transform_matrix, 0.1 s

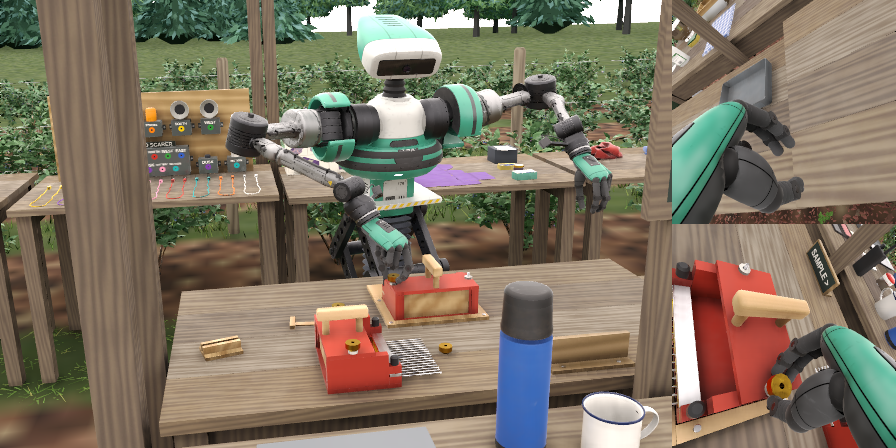R 512 -243 939, 0 -1 -100, 80 60 -1, 20, tips 15 30 124, 24 64 125, 7 65 125, -10 43 56, -22 42 51. L 432 378 1009, 0 2 -100, -100 -8 0, 32, tips 15 -23 124, 24 -70 126, 6 -70 125, -10 -40 66, -21 -39 59. Base. Camera 1879 -912 1505, -90 35 -28, 37 93 -3
right matrix: -0.605 0.796 -0.002 0.512 0.796 0.605 -0.009 -0.243 -0.006 -0.007 -1.000 0.939; gripper: 0.020; thumb: 0.015 0.030 0.124; index: 0.024 0.064 0.125; middle: 0.007 0.065 0.125; ring: -0.010 0.043 0.056; little: -0.022 0.042 0.051
left matrix: 0.081 -0.997 -0.001 0.432 -0.997 -0.081 0.015 0.378 -0.015 0.000 -1.000 1.009; gripper: 0.032; thumb: 0.015 -0.023 0.124; index: 0.024 -0.070 0.126; middle: 0.006 -0.070 0.125; ring: -0.010 -0.040 0.066; little: -0.021 -0.039 0.059
base: 0.000 0.000 0.000

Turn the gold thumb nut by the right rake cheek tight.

right matrix: -0.295 0.956 -0.004 0.512 0.956 0.295 -0.004 -0.242 -0.002 -0.005 -1.000 0.939; gripper: 0.005; thumb: 0.016 0.043 0.120; index: 0.022 0.057 0.123; middle: 0.006 0.058 0.123; ring: -0.010 0.042 0.056
left matrix: 0.081 -0.997 -0.001 0.432 -0.997 -0.081 0.015 0.378 -0.015 0.000 -1.000 1.008; index: 0.024 -0.071 0.125; middle: 0.006 -0.071 0.125; ring: -0.010 -0.040 0.065
